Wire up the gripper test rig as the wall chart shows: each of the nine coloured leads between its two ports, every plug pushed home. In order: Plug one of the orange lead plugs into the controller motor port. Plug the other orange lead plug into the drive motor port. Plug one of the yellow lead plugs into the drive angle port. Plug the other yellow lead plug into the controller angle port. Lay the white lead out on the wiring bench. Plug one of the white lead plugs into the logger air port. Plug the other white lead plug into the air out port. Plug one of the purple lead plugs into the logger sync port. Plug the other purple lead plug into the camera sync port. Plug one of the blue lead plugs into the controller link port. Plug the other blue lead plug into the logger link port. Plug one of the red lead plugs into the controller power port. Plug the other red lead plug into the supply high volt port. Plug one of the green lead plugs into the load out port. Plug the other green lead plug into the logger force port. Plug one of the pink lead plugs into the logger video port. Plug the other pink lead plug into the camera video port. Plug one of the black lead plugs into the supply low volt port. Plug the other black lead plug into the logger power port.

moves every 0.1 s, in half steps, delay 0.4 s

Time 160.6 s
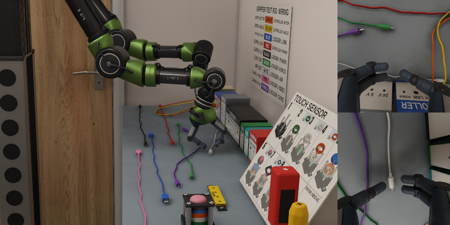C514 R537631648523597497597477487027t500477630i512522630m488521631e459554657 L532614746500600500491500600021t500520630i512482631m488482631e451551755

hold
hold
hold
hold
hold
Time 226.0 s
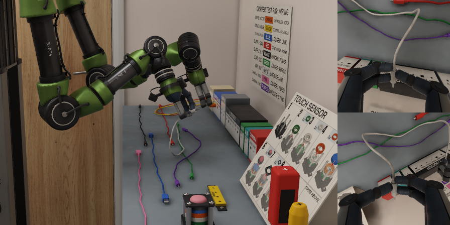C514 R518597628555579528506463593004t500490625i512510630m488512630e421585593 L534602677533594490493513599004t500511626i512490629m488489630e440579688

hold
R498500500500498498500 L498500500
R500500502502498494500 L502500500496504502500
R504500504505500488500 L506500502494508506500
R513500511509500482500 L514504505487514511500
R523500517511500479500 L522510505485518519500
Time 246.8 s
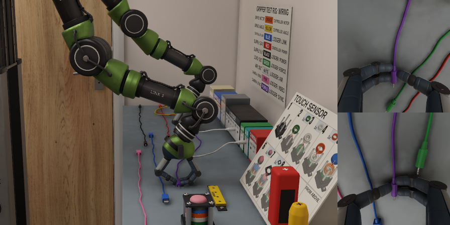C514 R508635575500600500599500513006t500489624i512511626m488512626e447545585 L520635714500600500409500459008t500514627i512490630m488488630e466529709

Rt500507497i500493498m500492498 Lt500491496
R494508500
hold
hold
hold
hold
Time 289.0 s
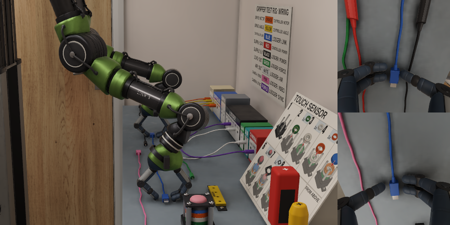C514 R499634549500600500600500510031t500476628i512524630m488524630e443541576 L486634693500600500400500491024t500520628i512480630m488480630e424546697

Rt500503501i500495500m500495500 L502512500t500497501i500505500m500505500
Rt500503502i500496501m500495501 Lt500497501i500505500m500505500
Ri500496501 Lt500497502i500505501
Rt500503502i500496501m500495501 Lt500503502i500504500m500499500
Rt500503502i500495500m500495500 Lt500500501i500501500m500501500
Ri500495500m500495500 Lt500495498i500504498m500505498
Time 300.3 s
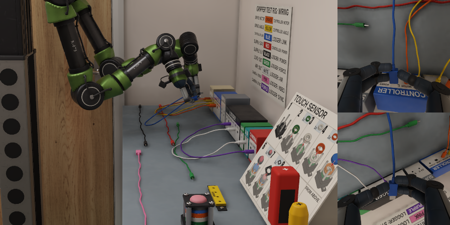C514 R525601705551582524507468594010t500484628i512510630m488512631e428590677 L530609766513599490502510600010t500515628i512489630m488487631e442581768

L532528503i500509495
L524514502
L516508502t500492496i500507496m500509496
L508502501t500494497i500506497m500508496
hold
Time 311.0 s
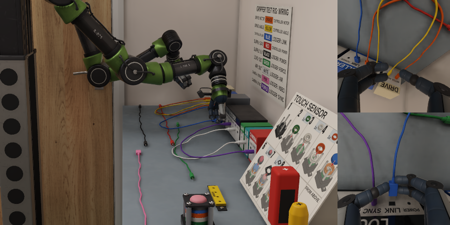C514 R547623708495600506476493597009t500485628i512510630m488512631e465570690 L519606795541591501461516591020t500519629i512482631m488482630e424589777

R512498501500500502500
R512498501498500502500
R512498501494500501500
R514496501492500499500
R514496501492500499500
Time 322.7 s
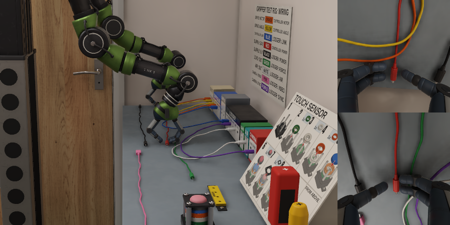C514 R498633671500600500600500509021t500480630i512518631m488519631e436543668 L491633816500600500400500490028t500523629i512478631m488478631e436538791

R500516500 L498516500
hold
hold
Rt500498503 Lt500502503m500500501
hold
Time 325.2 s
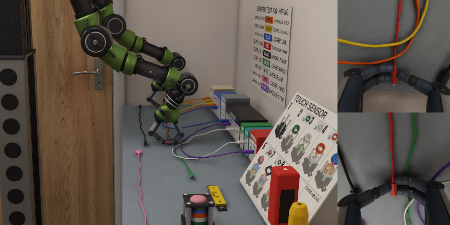C514 R499635672501600500600499502006t500488626i512510629m488511629e439542668 L491635816500600500400500490006t500513625i512491628m488490628e438537792

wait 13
R494508499500500500500 L494506497500500498500
R494504499500500496500 L494502497502500496500
R494496499501500488500 L494496497503500490500
R494486499502500480500 L494484497506500484500
R490466499501500472500 L488462497508500477500
R484442496501500466500t500509495i500491496 L480436498513500469500
R470416495502500462500t500506497i500493497m500494497 L462410496513500465500
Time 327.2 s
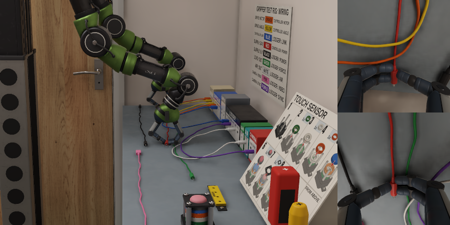C514 R499635672502600500600498502006t500488626i512510629m488511629e438543668 L491635816501600501400501490006t500513626i512491628m488490628e437538791

R456400494502500462500t500508496i500492496m500492496 L444394493513500465500t500490495i500508495m500509495
R438394492501500464500t500509495i500491496 L421390490513500469500
R424398493501500468500t500511493i500490494m500490495 L401398487513502473500
R410408495500496474500 L387406481514508479500
R403414501498488480500 L384410475514516483500
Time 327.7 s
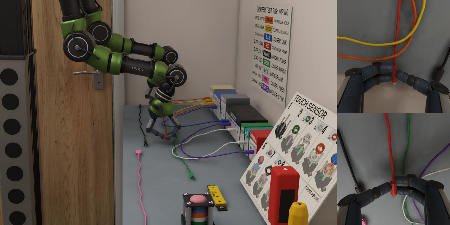C514 R498628672520598501598480502006t500488627i512510630m488511629e420547667 L489627816516598507402517491004t500511625i512492629m488490630e419545785

R410412512494476479500i500490495 L401406464517528488500
R424406521492464477500 L426400455517540488500
R452400536490452475500 L467398443519552488500
R481398546488444475500 L506404434519558486500
R517404556484440474500 L545420428517560488500
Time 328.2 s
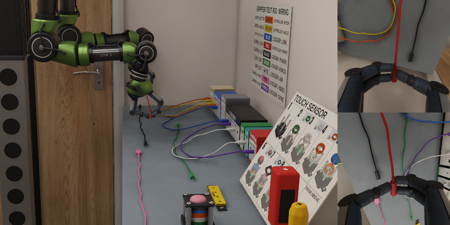C514 R484608671540592502592460503006t500488627i512510630m488511629e392547666 L471607813534593514406535496003t500511626i512491629m488490630e389547773

R544412562484438474500 L575436425515560489500
R566420567482438476500t500510495i500491496m500491496 L596448421513558491500
R580424570480438476500t500507497i500493497m500494497 L606452420511558493500
R587424573478438478500 L610454418513556495500
R591422575474438479500t500508496i500493496 L610454418514556497500
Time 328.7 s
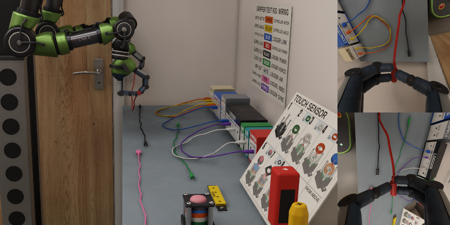C514 R475588678552585510578447534006t500488627i512510630m488511629e377543660 L465588802547588512415541531003t500511626i512491629m488490630e372544771

R593420577472438481500 L608454416514556499500
R593420579470438481500 L608454416516556502500i500509495m500511494
R587426573471444485500 L610452418518556504500
R576432566473450487500 L610452418519556508500
R558448550477462492500 L610452416521556512500
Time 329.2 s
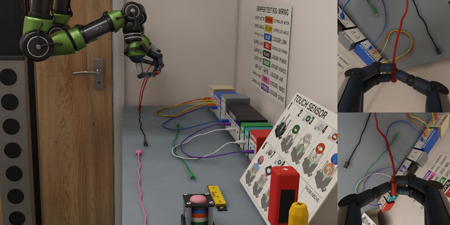C514 R493571693558578524543446572006t500487628i512510630m488511630e396547662 L488577785553585499438539568003t500511626i512491629m488490630e389547777

R537462534484474494500 L608452416521554514500
R518478518490484497500 L600454421521550516500
L587458430518546518500
R500496502 L567466446515536515500
R498498500500500500500 L546476462511526511500
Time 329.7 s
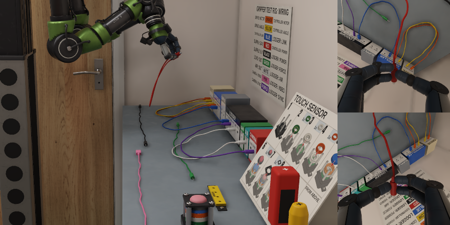C514 R508559706555578529512458590006t500487628i512510630m488511630e412548669 L508569770547588491464528589003t500511626i512492630m488490630e409547774

L526484480
L511492491
hold
hold
hold
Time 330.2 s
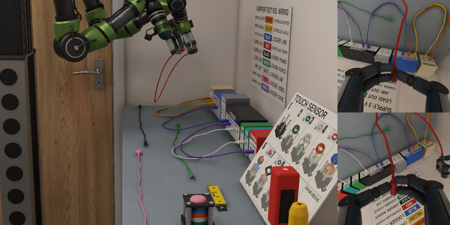C514 R511556708554579530505462592006t500487628i512510630m488511630e415547672 L526562756533594490491513599003t500511626i512492630m488490630e432540766

R498500500
R498506500e504506502 L498504500e502506500
R498516500e504516502 L498516500e502516500
R498530500e504532502 L498530500e502530500
R498544500e502544500 L498544500e502544500
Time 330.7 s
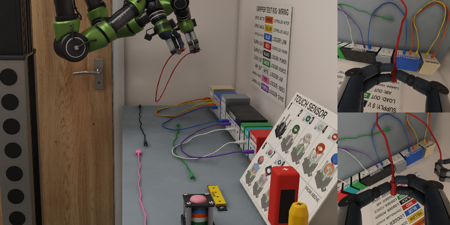C514 R511556708554579529505462592006t500487628i512510630m488511630e415547672 L527561755533594490493513599003t500511626i512492630m488490630e433540766

R498558500e500552500 L496558500e500552500
R498568500e496556498 L496566500e498556502
R496566500e498556498 L496564500e498556500
R496560500e500556500 L498560500e500556500
R496556502e502556500 L498556500e502556500
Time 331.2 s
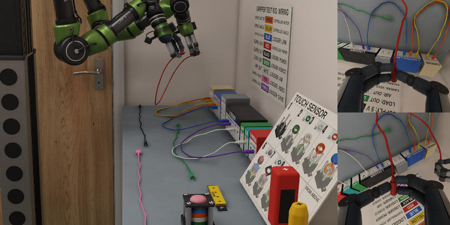C514 R511560708554579529506462592006t500487628i512510630m488511630e415551672 L527565755533594490493513599003t500511626i512492630m488490630e433544766

R498554502e504556502 L498556502e502556500
R498552500e504556502 L498554502e504556500
R498554500e504556502 L498554502e504556500
R498554500e504556502 L498554500e504556498
R498556500e504556502 L498554500e504556498
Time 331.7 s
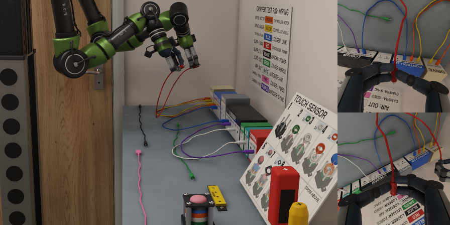C514 R511574708554579529506462592006t500487628i512510630m488511630e415565671 L526579755533594490493513599003t500511626i512492630m488490630e432557766

R498558500e502556500 L498556500e502556498
R498554500e502556502 L498554500e502556498
R498554500e504556502 L498554500e502556498
R498554500e504556502 L498556500e502556500
R498554500e504556502 L498554500e502556498
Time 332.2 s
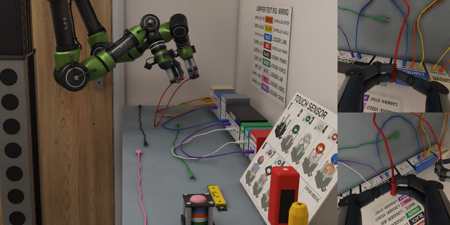C514 R511585708554579529506462592006t500487628i512510630m488511630e415576671 L527590755533594490492513599003t500511626i512492630m488490630e432569766

R498550500e504556502 L498550500e504554498
R498540500e508554505 L498540500e506552499
R498528500e508540505 L498526500e506538499
hold
hold
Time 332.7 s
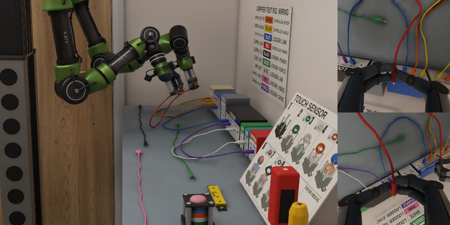C514 R511596708554579529506462592006t500487628i512510630m488511630e415587671 L527602755533594490493513599003t500511626i512492630m488490630e432580766

hold
R496500502t500509494m500494497
Lt500491495m500511492
hold
hold
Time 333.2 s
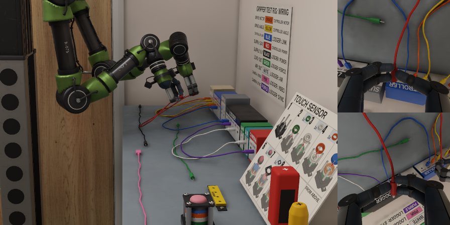C514 R511601708554579530506462592006t500487628i512510630m488511630e416592672 L527606755533594490493513599003t500511626i512492630m488490630e433585766

R506500501 L504500502504504504500
R516500502498500500500 L512502503505508511500
R526500502 L526510504510510521500
R532500503 L536524503511512527500
R532500503 L546544504513512533500
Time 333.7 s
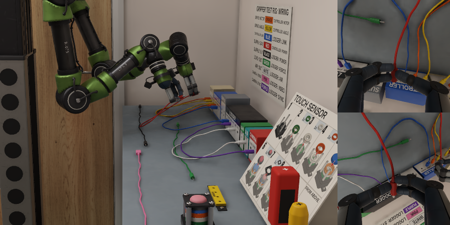C514 R511601708554579529506462592006t500488627i512510630m488511630e416592672 L527606755532594491493512599003t500511626i512492630m488490630e433585766

R528500503498500498500 L550562505513510535500
R518498504 L548570505511506533500
L546570504507502527500
L542556504506500519500
L538538504503500510500
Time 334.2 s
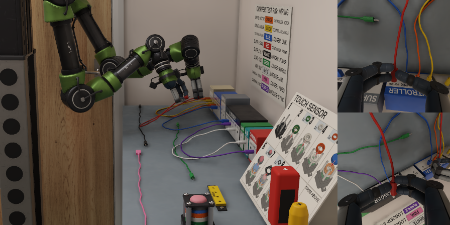C514 R516601709554579529506463593006t500488627i512510630m488511630e419592673 L533611756517599495498505600003t500511626i512492630m488490630e442580764

R498498500 L528522505501500506500
L520510504
L510504503500500500500
hold
hold
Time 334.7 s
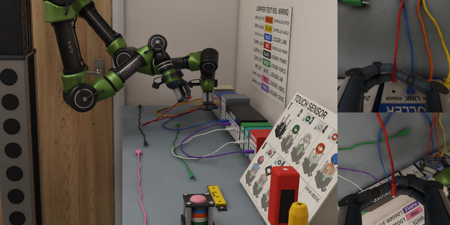C514 R518601709555579528505463593006t500488627i512510630m488511630e421591674 L541623757500600500500500600003t500511626i512492630m488490630e457570761

hold
L498498500
L500496500
L502494498500498500500
L504492498500496498500
L506490499
L506490499500496498500
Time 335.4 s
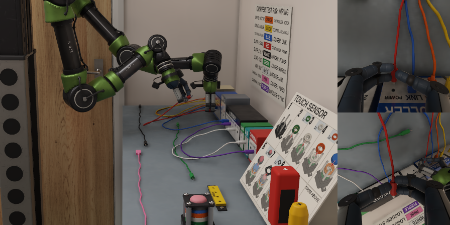C514 R518601709555579528505463593006t500488627i512510630m488511630e421591674 L544624757500600500500500600003t500511626i512492630m488490630e460567761

L508490499500496500500
L506492501
L506494501
L504496500
L504498500
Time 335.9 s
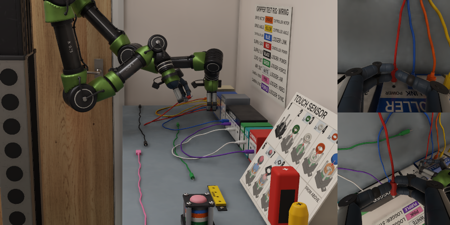C514 R518601709555579528505463593006t500488627i512510630m488511630e421591674 L545623757500600500498500600003t500511626i512492630m488490630e461566761

L504498500
L504498502
L504498502
hold
L504498500
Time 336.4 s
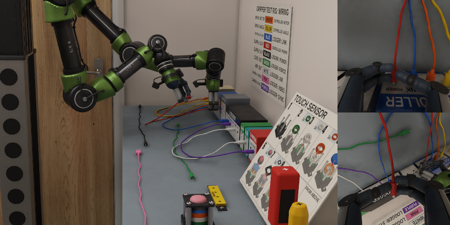C514 R518601709555579528505463593006t500488627i512510630m488511630e421591674 L547622757500600500496500600003t500511626i512492630m488490630e463564760

L504498500
hold
L498498500
hold
hold
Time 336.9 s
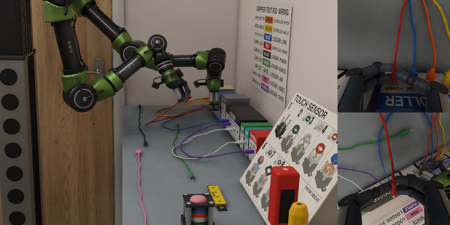C514 R518601709555579528505463593006t500488627i512510630m488511630e421591674 L547622757500600500496500600003t500511626i512492630m488490630e464563760

hold
hold
hold
Lt500494498i500506496m500509494
L500496500t500495498m500508495
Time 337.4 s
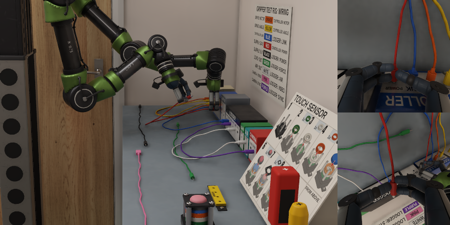C514 R518601709555579528505463593006t500488627i512510630m488511630e421591674 L547622757500600500496500600003t500511626i512492630m488490630e464563760

L504496500500500498500
L508496501t500494497
L514498501t500492496i500508495m500510494
L518496502500498496500t500490495i500509494m500511493
L520496502
L520496502i500510494m500512493
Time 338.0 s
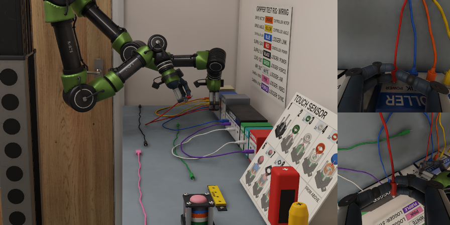C514 R518601709555579528505463593006t500488627i512510630m488511630e421591674 L547622757500600500496500600003t500511627i512492630m488490630e464563760

hold
L512496501
Lt500489493m500511494
hold
hold
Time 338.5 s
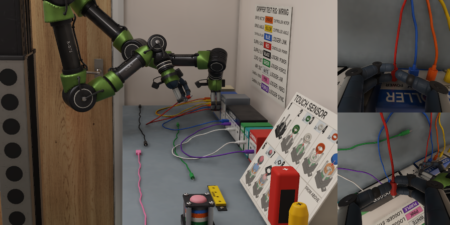C514 R518601709555579528505463593006t500488627i512510630m488511630e421591674 L549622757501600501496500600003t500511627i512492630m488490630e465561760

L514496501498502500500
L516498502498504502500
L518500502498504504500
L520500502500504504500
hold
L520500502
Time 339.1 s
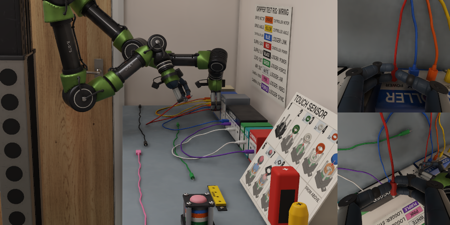C514 R518601709555579528505463593006t500488627i512510630m488511630e421591674 L549622757500600500496500600003t500511627i512492630m488490630e466560760

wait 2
Rt500508496
hold
L518500502
L508502501
L498502500
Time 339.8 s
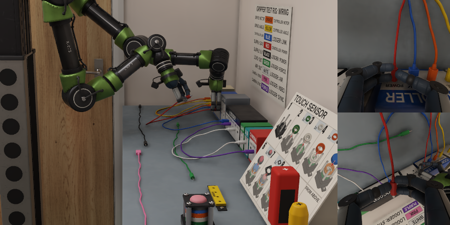C514 R518601709555579528505463593006t500488627i512510630m488511630e421591674 L549622757498600500498500600003t500511627i512492631m488490630e468558760

L492502499
L488502499
hold
hold
hold
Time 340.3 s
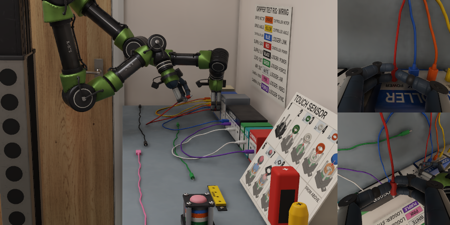C514 R518601709555579528505463593006t500487627i512510630m488511630e421591674 L549623757498600500498500600003t500511627i512492631m488490630e467559760

L490502497
hold
hold
L494500497
L496500498
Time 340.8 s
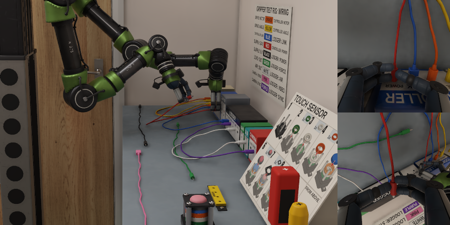C514 R519601709555579528505463593006t500487627i512510630m488511630e421591674 L549623757499600500498500600003t500511627i512492631m488490630e465561760

L502500500
L508500501
L512500501
L518498502
L520498502
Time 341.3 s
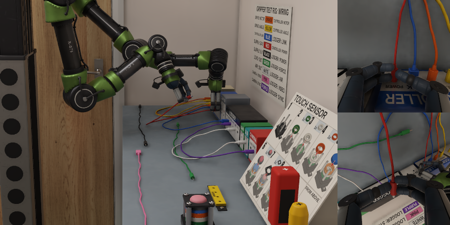C514 R518601709555579528505463593006t500487627i512510630m488511630e421591674 L549623757499600500498500600003t500511627i512492631m488490631e465561760

L520498502
L520498502
hold
hold
hold
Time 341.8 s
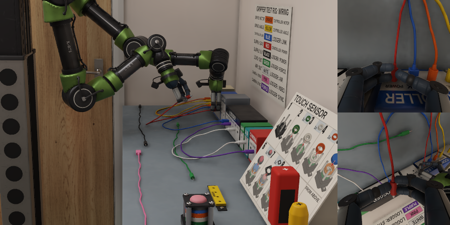C514 R518601709555579528505463593006t500487627i512510630m488511630e421591674 L549623757497600500498500600003t500511627i512492630m488490631e468558760

L510500501
L500500500
L496500500
L492500499
hold
hold
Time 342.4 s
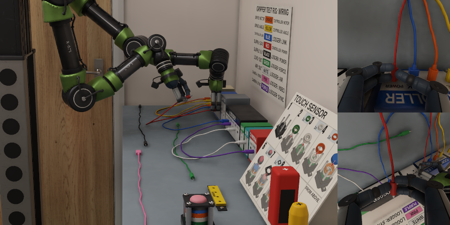C514 R518601709555579528505463593006t500487627i512510630m488511630e421591674 L549623757498600500498500600003t500511627i512492630m488490631e468558760

hold
hold
hold
L492496497t500492495i500507495m500509495
L488488497t500497499i500503499m500503499
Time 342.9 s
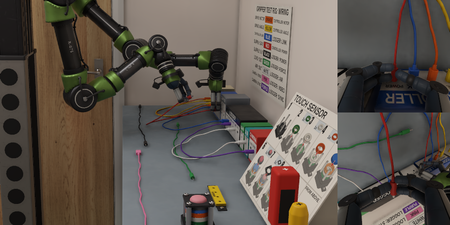C514 R519601709555579528505463593006t500487627i512510630m488511630e421591674 L549623757499600500498500600003t500511627i512492630m488490631e466561760

L476476498498502496500t500501500i500499500m500499500
R498498500 L458462498497500490500t500502500i500497500m500497500
R506502505498498500500 L437454508496496480500t500505501i500493501m500493500
R519504512494494499500 L420452520493490471500t500504501i500492500m500494500
R538510520487488505500 L409454548491480465500t500503502
R555516529479482512500 L407460573490472461500i500497500
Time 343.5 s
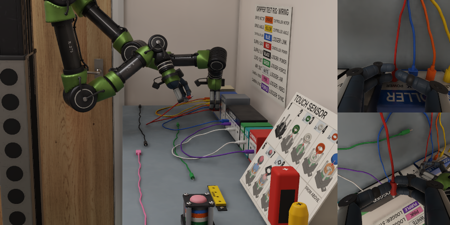C514 R518601709555579528505463593006t500487627i512510630m488511630e421591674 L546620757500600499498501600004t500512627i512492630m488490631e462565761

R565518532474478524500 L412464600488462461500
R567518533471478529500t500509494m500493497 L421468615487456463500
R554512527475482528500t500511493i500492496m500492496 L429470616489456467500
R536508520482488522500t500512492i500491495m500491495 L438474607491460471500
R519502510489492513500t500511493 L450480582494468479500
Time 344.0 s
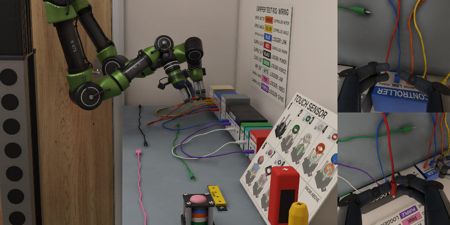C514 R526604713548584525499472596006t500487627i512510630m488511630e430589679 L531611766524597495486509599015t500516629i512485630m488484631e439582768

Rt500508496i500493497m500493497 L464486557497478488500
L479490532499486494500
hold
Rt500508495i500493496
hold
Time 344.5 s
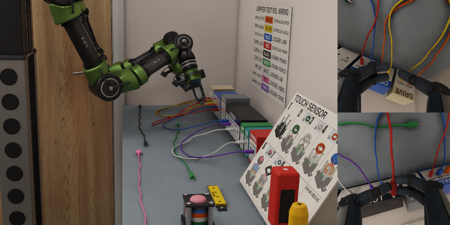C514 R533606716534592518494483598006t500488627i512510630m488511630e442584686 L520607785542591497465519592015t500516629i512485630m488484631e425588775

hold
hold
B500504502
B500516508
B499530514
B499538517
